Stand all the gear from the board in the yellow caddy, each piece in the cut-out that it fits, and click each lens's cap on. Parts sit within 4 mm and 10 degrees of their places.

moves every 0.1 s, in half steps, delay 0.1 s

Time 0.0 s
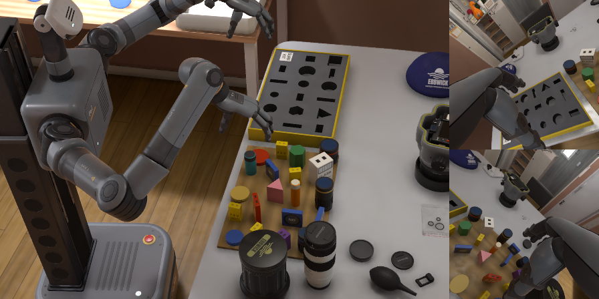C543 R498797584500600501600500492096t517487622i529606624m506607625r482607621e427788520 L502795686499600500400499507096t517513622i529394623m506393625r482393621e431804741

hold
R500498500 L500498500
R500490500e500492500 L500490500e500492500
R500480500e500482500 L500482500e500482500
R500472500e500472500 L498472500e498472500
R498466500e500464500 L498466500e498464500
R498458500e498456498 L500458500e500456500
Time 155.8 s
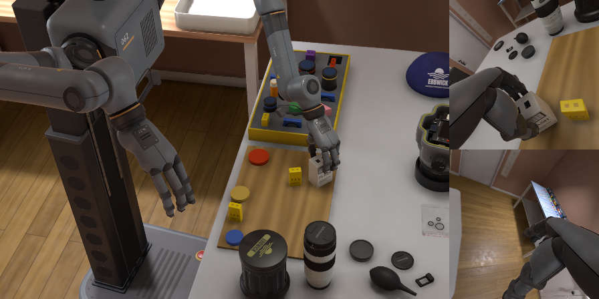C543 R463729473500600500564500423096t517487622i529606623m506607625r482607621e363692518 L549857612499600501447499585050t517486624i527421625m506420625r487460566e508750693

Lt500496500i500505500m500505500
Lt500496500i500505500m500505500
Lt500496500i500505500m500505500
Lt499500500i500501500m500501500
Lt500491499i500504500m500504499r500500499
Lt501481496i499507498m500508497r500500497
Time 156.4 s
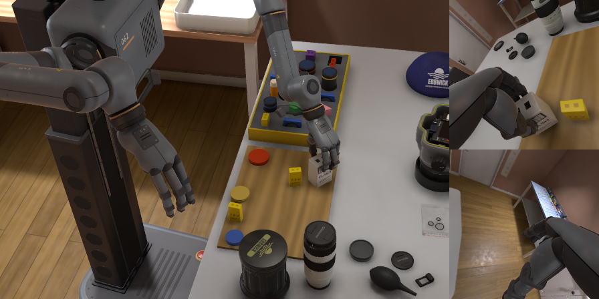C543 R463729473500600500564500423096t517487622i529606623m506607625r482607621e363692518 L549857612499600501447499585041t517483624i526426625m506426625r487460566e508750693

L500496500t502476494i499511497m500511496
L501480502i499510498r500500497
L502460508t502476494i499513497m500513496r500500497
L506446531500496500500i499513498
L510442559500492500500r500500497
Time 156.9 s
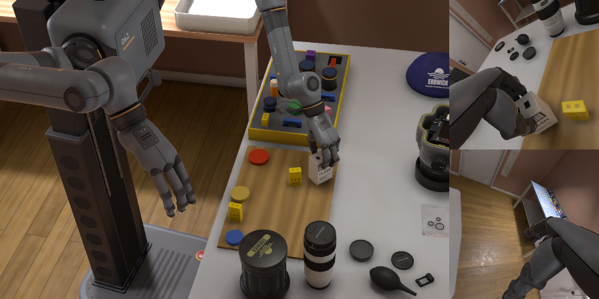C543 R463729473500600500564500423096t517487622i529606623m506607625r482607621e363692518 L549853613499600500447499585038t517480623i526426624m506426624r487460562e509747694

L514444581500488500500r500500497
L517448593500484500500
L517454599500484500500
L517456601500484500500t503476494r500499498
L517462601501482502500
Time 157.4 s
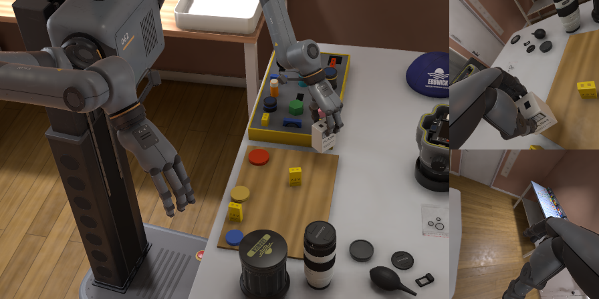C543 R463729473500600500564500423096t517487622i529606623m506607625r482607621e363692518 L553839634499600500437499578038t516481623i526427625m506427624r487460559e502733710

L520470602501482502500
L520476604500482500500r500498499
L519480607500482500500
L519480607500482500500
L521480606500482500500
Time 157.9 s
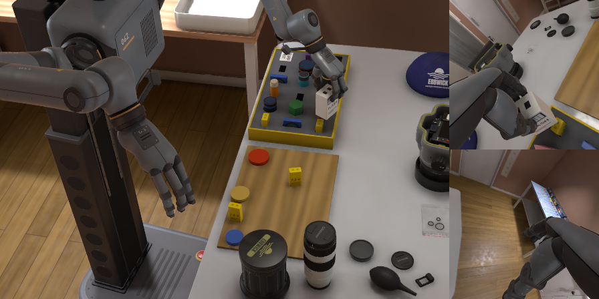C543 R463729473500600500564500423096t517487622i529606623m506607625r482607621e363692518 L558832662499600500425499566038t517481623i526427625m506427624r486457556e491724721

L521480606502482499500
L519480607502482499500
L519482607500482500500
L519486607500482500500
L521488606500482500500
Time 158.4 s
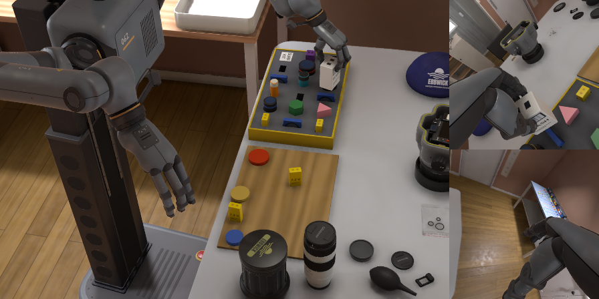C543 R463729473500600500564500423096t517487622i529606623m506607625r482607621e363692518 L564827691499600500415499553038t517481623i526427625m506427624r486457556e483718726

L519492609502482499500e489502507
L519494609502482499500e491508506
L519494609500480500500
L521500606500480500500
L518512605500482500500
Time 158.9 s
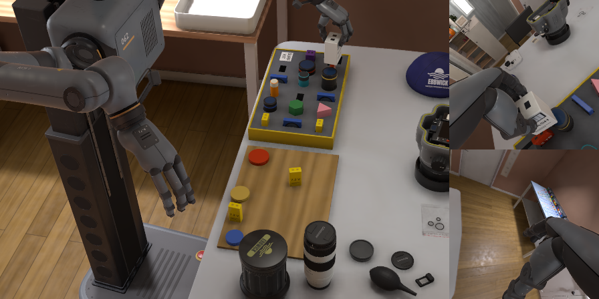C543 R463729473500600500564500423096t517487622i529606623m506607625r482607621e363692518 L569825720499600500407499537038t517481623i526427625m506427624r486457556e481719728

L517530599500484500500
L518548588502484499500
L512564561502490499500
L507572533
L502564514
